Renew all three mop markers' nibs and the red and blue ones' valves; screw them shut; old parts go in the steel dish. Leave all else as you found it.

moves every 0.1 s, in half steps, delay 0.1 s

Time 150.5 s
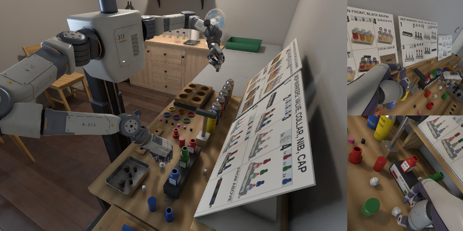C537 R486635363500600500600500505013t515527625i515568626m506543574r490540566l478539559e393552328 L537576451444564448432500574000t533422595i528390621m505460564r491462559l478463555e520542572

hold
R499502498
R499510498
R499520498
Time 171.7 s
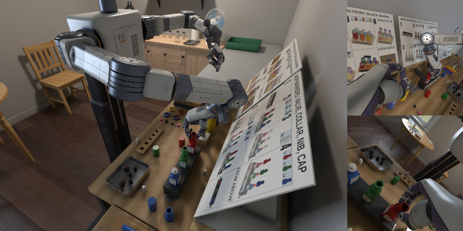C537 R516613375496600501408496538012t514533624i524560625m506560625r490542556l478542551e468544351 L537576451444564448432500574000t533422595i528390621m505460564r491462559l478463555e520542572

R499504498500622500500e419502437
R499502498500622500500 Le500502500
R499504498502622499500e395492437
R499504498502622499500
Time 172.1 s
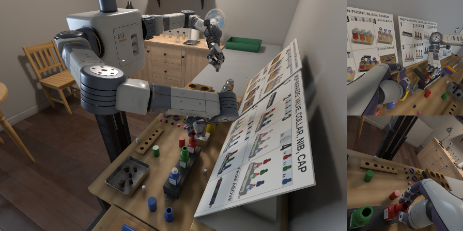C537 R516613375498600503462497592012t514533624i524560625m506560625r490542556l478542551e454545340 L537576451444564448432500573000t533422595i528390621m505460564r491462559l478463555e520541572

R499502498502622499500
R497504500502620499500e402474464 Le500502500
R500502500502604499500
R500502500502586499500
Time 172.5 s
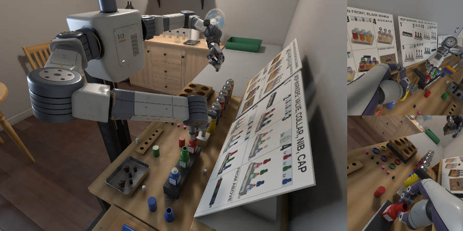C537 R516614375501600502540497592012t514533624i524560625m506560625r490542556l478542551e434542331 L537576451444564448432500573000t533422595i528390621m505460564r491462559l478463555e520542572

R501504502500576497500e473446497
R501504502500568497500t504516495i498491497m500492496r500501499
R500502500502556499500
R500502500503548500500e501470504
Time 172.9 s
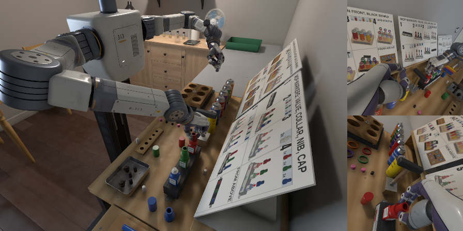C537 R516614375504600501583496555012t514533624i524560625m506559625r490543556l478542551e428529330 L537576451444564448432500573000t533422595i528390621m505460564r491462559l478463555e520542572

R501504502500546500500e489506495
R501504502500548500500e483540490
R500504503500558500500e482566488
R500504500500578500500
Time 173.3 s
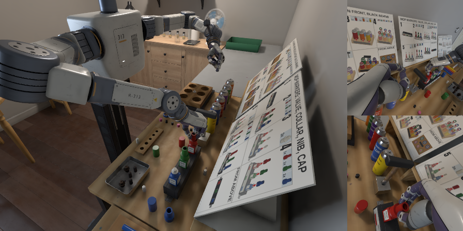C537 R516614375504600501595496531012t515533624i524560625m506559625r490543556l478542551e427531329 L537576451444564448432500574000t533422595i528390621m505460564r491462559l478463555e520542572

R502504499500596500500
R503504498499608498500
R503502500499616498500
R503502500499620498500e605532539
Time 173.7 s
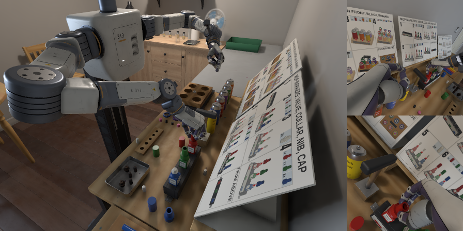C537 R516614375504600499593496465012t515533624i524560625m506559625r490543556l478542551e434544330 L537576451444564448432500574000t533422595i528390621m505460564r491462559l478463555e520542572

R503504500498622501500
R502504499498622501500e610532557
R503504500500622503500e603518560
R501504502500620503500e598480563
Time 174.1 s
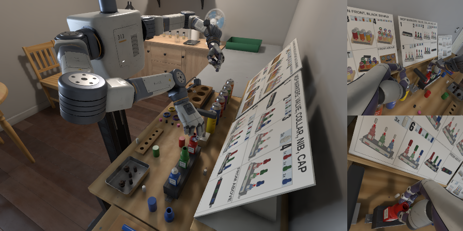C537 R516614375503600497548496413012t515533624i524560625m506559625r490543556l478542551e449548337 L537576452444564448432500573000t533422595i528390621m505460564r491462559l478463555e520542572

R500502500500616503500e592450565
R502502499498602504500e572444557 Le500504500
R502502499500580503500t502512497i498493498m500495498e549450546
R502502499500546503500t501503499i499498499m500498499e527464528 Le501496502
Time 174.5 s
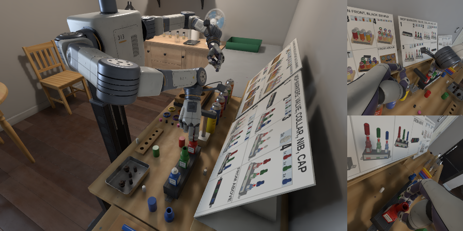C537 R516614375500600496476496403012t515533624i524560625m506559625r490543556l478542551e465542349 L537576452444564448432500574000t533422595i528390621m505460564r491462559l478463555e520543572

R499502498t500499500i500501500m500501500
Rt500497500i500504500m500503500
Rt501495500i500506500m500506500r500500501e501494502
Rt501494500i500507500m500507500r500499502l500499504
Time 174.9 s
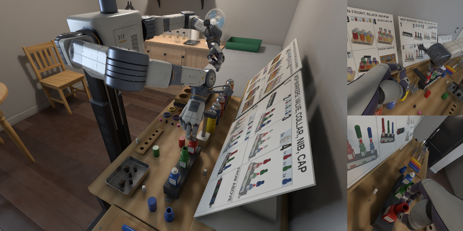C537 R516614375498600496457496410016t514530624i524562625m506561625r490543556l478542551e469538352 L537576451444564448432500574000t533422595i528390621m505460564r491462559l478463555e520542572

Ri500504500r500498506l500499503
R500500500500500500500t500499500m500502500r500499504l501498506
R500500500r500497504l501499504
R500500500500498500500r500498503l500500503
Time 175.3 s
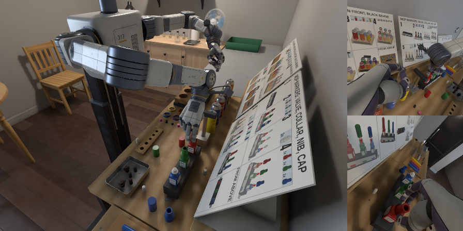C537 R516614375498600496457496410028t515525624i524568625m506568625r490541561l478540555e469537353 L537576452444564448432500574000t533422595i528390621m505460564r491462559l478463555e520542572

R500500500500484500500r500499503l500500502
R498500501500462500500
R500500500500432500500r500500502
R499500498500406500500r500501502e460464467
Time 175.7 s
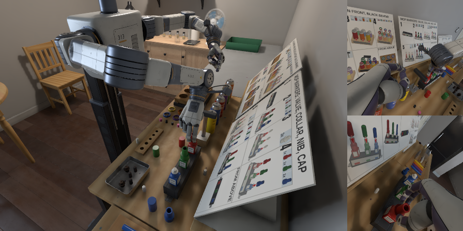C537 R516614375498600496467496406027t515526624i524568625m506568625r490539564l479539559e468536352 L537576451444564448432500574000t533422595i528390621m505460564r491462559l478463555e520542572

R499498498500388500500
R497498500500382500500e429460450
R498500501500382500500
R498500501502380499500e394496435
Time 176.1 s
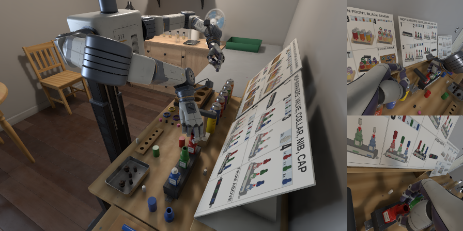C537 R516614375501600496535496406027t515526624i524568625m506568625r490540566l479539559e459529344 L537576451444564448432500573000t533422595i528390621m505460564r491462559l478463555e520542572

R498500501502380499500
R498500497502380499500e380520443
R498500497502386499500
R500502497502392499500
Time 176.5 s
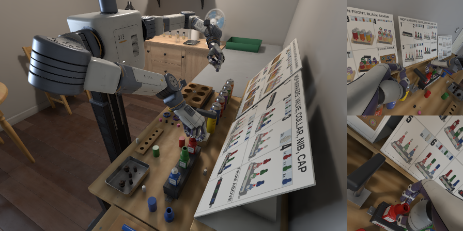C537 R516614375503600498592497461027t515526624i524568625m506568625r490540566l479539559e439529333 L537576451444564448432500573000t533422595i528390621m505460564r491462559l478463555e520542572

R502500499502406499500e478446503
R504498499502432499500
R504496499502458499500
R502498499502472499500
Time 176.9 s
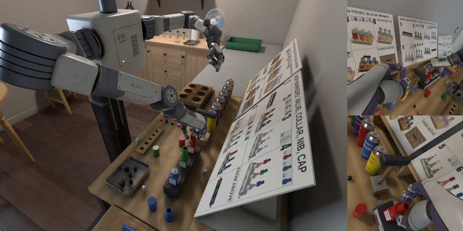C537 R516614375503600500597497523027t515526624i524568625m506568625r490540566l479539559e432522332 L537576451444564448432500573000t533422595i528390621m505460564r491462559l478463555e520542572

R501498494502476499500e520464518
R501500494500476500500e510486508
R503500498500476500500
R501502502500474500500
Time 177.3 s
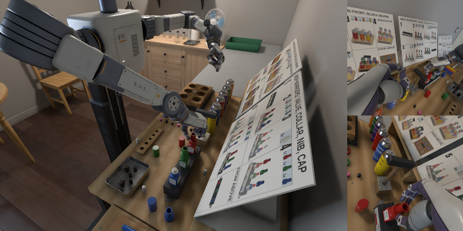C537 R516614375504600501592496540027t515526624i524568625m506568625r490540566l479539559e435515335 L537576452444564448432500574000t533422595i528390621m505460564r491462559l478463555e520542572

R501500502500474500500
R499500498500470500500
R499500498500458500500
R499502498500442500500
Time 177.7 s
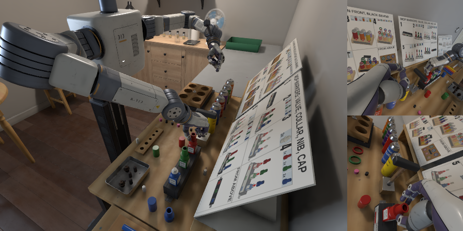C537 R516614375503600502583496555027t515526624i524568625m506568625r490540566l479539559e431525331 L537576451444564448432500574000t533422595i528390621m505460564r491462559l478463555e520542572

R500500500500430500500
R502500499500416500500
R503500500500400500500e564542519
R501502502500386500500
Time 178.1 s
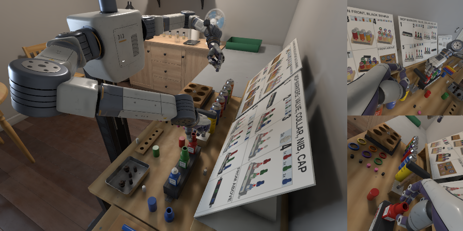C537 R516614375502600503552497586027t515526624i524568625m506568625r490540566l479539559e432539330 L537576451444564448432500573000t533422595i528390621m505460564r491462559l478463555e520542572

R501500502500380500500e604518544
R501502502500378500500
R503500500498380501500e608502564
R502500499498380501500
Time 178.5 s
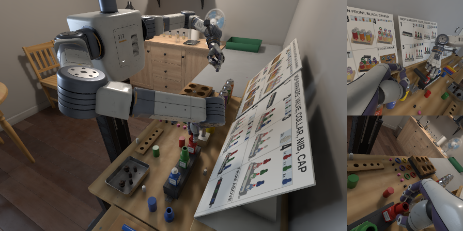C537 R516614375500600504477496597027t515526624i524568625m506568625r490540566l479539559e449544337 L537576451444564448432500574000t533422595i528390621m505460564r491462559l478463555e520542572

R502500499497380502500
R500502500497378502500e575490565
R500500500496378501500t500501500i500499500m500499500
R502498499497388500500t500505500i500495500m500495500
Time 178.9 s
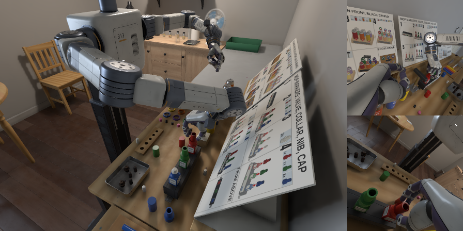C537 R516614375497600504414495551027t515526624i524568625m506568625r490540566l479539559e466545350 L537576451444564448432500574000t533422595i528390621m505460564r491462559l478463555e520541572

R502498499497408500500e524480527
R500500497497440500500t500504500i500495500m500495500
R500500497497472500500t500504500i500495500m500495500
R500502497497492500500t500504500i500495500m500495500
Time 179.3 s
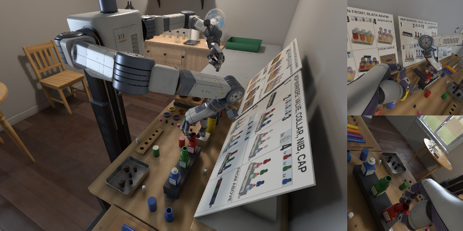C537 R516614375496600501400496491018t515530624i524563625m506563625r490540566l479539559e472541356 L537576452444564448432500574000t533422595i528390621m505460564r491462559l478463555e520542572

Rt499500500i500498500m501500500
Rt500507498i499497499m500498499r500500499
Rt501514496i498495498m500495498r500500497l500500498
Rt502518494i498492497m499493497l501500497
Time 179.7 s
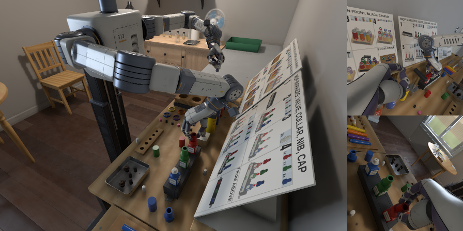C537 R516614375496600500401496488015t515531625i524561626m506561625r490540566l479539559e472541356 L537576451444564448432500574000t533422595i528390621m505460564r491462559l478463555e520542572

Rt502516495r500500497
Rt502517495i499490497m500491497r500500497l501501498
R500500500500502500500t502516495r500500497l500500498
R500500500500522500500r500500497l500500498
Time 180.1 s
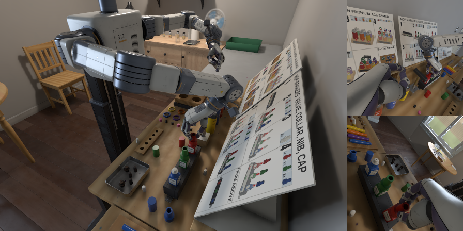C537 R516614375496600500401496488012t515533624i524560625m506560625r490540562l479540556e472541356 L537576451444564448432500574000t533422595i528390621m505460564r491462559l478463555e520542572

R500500500500550500500
R500502497500582500500i498491497m499492496r500501497l500501498e480512478
R500502497500604500500
R499500498500618500500e449512451
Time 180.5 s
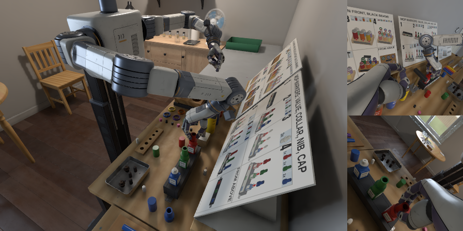C537 R516614375496600501401496516012t515533624i524560626m506560625r491540559l479540553e471543354 L537576452444564448432500573000t533422595i528390621m505460564r491462559l478463555e520542572

R499500498502620499500r499501498l500501498
R499502498502622499500e414502433
R499500498502622499500
R499500498500622500500t503517495r500502499e397492436
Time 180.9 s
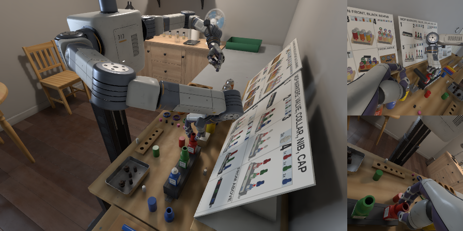C537 R516614375498600503442496582012t514533624i524560626m506560625r490542556l478541551e459545344 L537576451444564448432500574000t533422595i528390621m505460564r491462559l478463555e520542572

R500500500502622499500
R500500500500622497500e392478451
R498500501500620497500
R498500501500604497500e428458477
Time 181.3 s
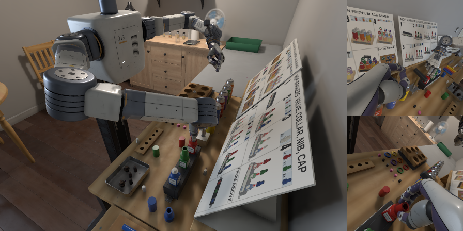C537 R516614375500600503520497598012t515533624i524560626m506560625r490543556l478542551e439543333 L537576451444564448432500573000t533422595i528390621m505460564r491462559l478463555e520542572

R500502503502586499500
R501500502500570497500e480444499
R501500502500562497500
R500500500500552497500
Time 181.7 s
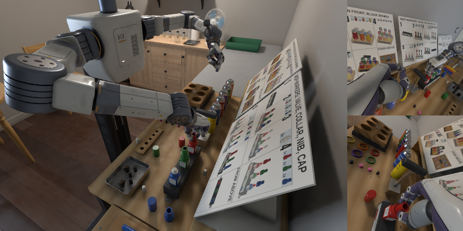C537 R516614375502600502573497568012t515533624i524560626m506560625r490543556l478542551e429534330 L537576452444564448432500573000t533422595i528390621m505460564r491462559l478463555e520542572

R500500500500542500500
R500502500501536502500e524446520
R500502503501534502500e502490503
R500502503501534502500
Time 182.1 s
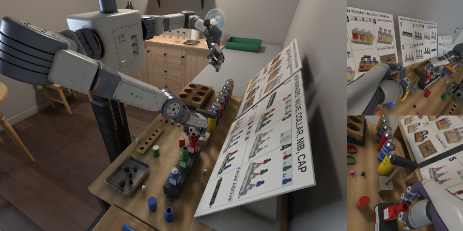C537 R516614375504600501590496543012t515533624i524560626m506560625r490543556l478542551e432521333 L537576451444564448432500573000t533422595i528390621m505460564r491462559l478463555e520542572

R500502500500536500500e474556479
R502502499500542500500e474570479
R500502500500564500500e477590482
R502502499500588500500
